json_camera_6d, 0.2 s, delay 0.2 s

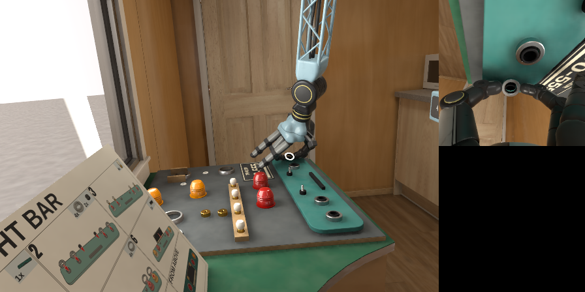R 246 43 1087, -8 77 63, -96 12 -26, 32, tips 0 -30 158, 30 123 159, 0 25 160, -30 123 158. Base. Camera 381, -9 -96 -26
{"arm": {"position": [0.246, 0.043, 1.087], "rotation": [0.272, 0.628, -0.729, -0.959, 0.115, -0.258], "gripper": 0.032, "thumb": [0.000, -0.030, 0.158], "index": [0.030, 0.123, 0.159], "middle": [0.000, 0.025, 0.160], "ring": [-0.030, 0.123, 0.158]}, "base": [0.000, 0.000, 0.000]}

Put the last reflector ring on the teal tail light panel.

{"arm": {"position": [0.246, 0.044, 1.087], "rotation": [0.272, 0.628, -0.729, -0.959, 0.116, -0.258], "gripper": 0.016, "thumb": [0.000, -0.026, 0.156], "index": [0.030, 0.112, 0.167], "middle": [0.000, 0.018, 0.159], "ring": [-0.030, 0.110, 0.168]}, "base": [0.000, 0.000, 0.000]}
